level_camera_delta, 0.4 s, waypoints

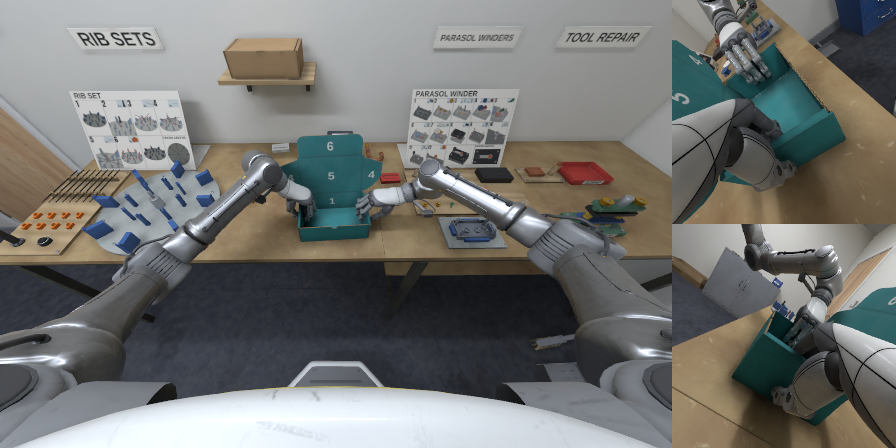R 104 595 492, -44 90 -1, -90 -44 -3, 11, tips 17 41 132, 25 67 134, 6 69 134, -11 71 131. L -121 596 499, -8 100 -1, -99 -8 -11, 4, tips 17 -42 133, 25 -61 134, 6 -63 133, -11 -64 130. Base. Head 0 52. Camera 622, 0 79 62, 100 0 0

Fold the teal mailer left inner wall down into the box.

R496503500501500468489t500527488i498485495m500494498r500497499 L500506500500500500497t504469484i498515494m500505498r500502500 B500500500
